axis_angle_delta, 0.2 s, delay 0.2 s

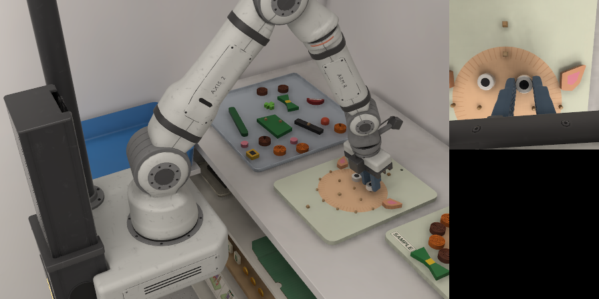R 568 -69 883, 27 3 -96, 12 -99 0, 22. Base. Camera -240 -937 1808, 35 73 -58, 89 -45 -3

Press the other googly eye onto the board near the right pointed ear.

position: 0.1 0.0 -1.2; rotation: 0.08 -0.88 -0.47 0.1; gripper: 0.0
base: 0.0 0.0 0.0
